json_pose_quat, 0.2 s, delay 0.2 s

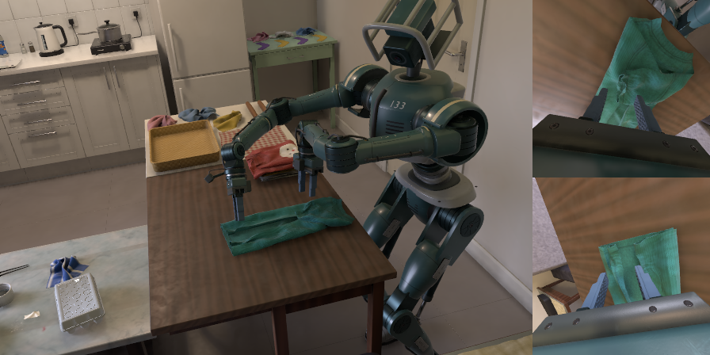R 587 -90 850, 16 51 -85, -5 -85 -52, 48. L 336 -119 859, 16 16 -97, -19 97 13, 48. Base. Camera 890 1117 1656, -28 -83 -48, -93 36 -9
{"right": {"position": [0.587, -0.090, 0.850], "rotation": [0.269, -0.959, 0.048, -0.072], "gripper": 0.048}, "left": {"position": [0.336, -0.119, 0.859], "rotation": [0.085, -0.090, 0.990, 0.074], "gripper": 0.048}, "base": [0.000, 0.000, 0.000]}

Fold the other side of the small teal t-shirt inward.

{"right": {"position": [0.585, -0.086, 0.860], "rotation": [0.153, -0.984, 0.039, -0.078], "gripper": 0.064}, "left": {"position": [0.328, -0.105, 0.870], "rotation": [0.059, -0.037, 0.997, 0.038], "gripper": 0.064}}
